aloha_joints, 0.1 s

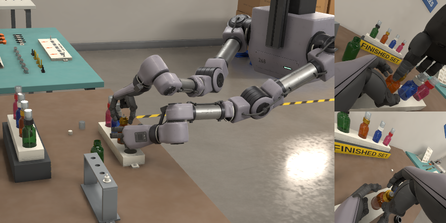R joints 60 -20 45 -48 -100 76, 680 -170 121, 0 0 -100, 34 -94 0, 39, tips 15 19 124, 23 74 125, 5 73 125, -12 41 60, -27 39 55. L joints 54 -19 39 56 -56 5, 679 -163 79, -26 -90 -34, -96 28 0, 58, tips 14 -11 124, 24 -85 125, 5 -84 126, -12 -42 61, -27 -38 56. Torso joints 388. Base. Camera 1725 1181 787, -64 -69 -35, -75 66 5
[0.949, -0.334, 0.675, 0.982, -0.973, 0.080, 0.61, 0.014, -0.011, 0.124, 0.024, -0.085, 0.125, 0.005, -0.084, 0.126, -0.012, -0.042, 0.061, -0.027, -0.038, 0.056, 1.040, -0.345, 0.790, -0.835, -1.738, 1.324, 0.41, 0.015, 0.019, 0.124, 0.023, 0.074, 0.125, 0.005, 0.073, 0.125, -0.012, 0.041, 0.060, -0.027, 0.039, 0.055, 0.388, 0.000, 0.000, 0.000]

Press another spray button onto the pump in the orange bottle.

[0.948, -0.335, 0.675, 0.983, -0.973, 0.081, 0.67, 0.015, -0.009, 0.124, 0.024, -0.087, 0.126, 0.005, -0.087, 0.125, -0.012, -0.041, 0.065, -0.027, -0.038, 0.059, 1.040, -0.345, 0.790, -0.835, -1.739, 1.323, 0.38, 0.015, 0.020, 0.124, 0.023, 0.073, 0.125, 0.005, 0.073, 0.125, -0.012, 0.041, 0.064, -0.027, 0.038, 0.059, 0.387, 0.000, 0.000, 0.000]
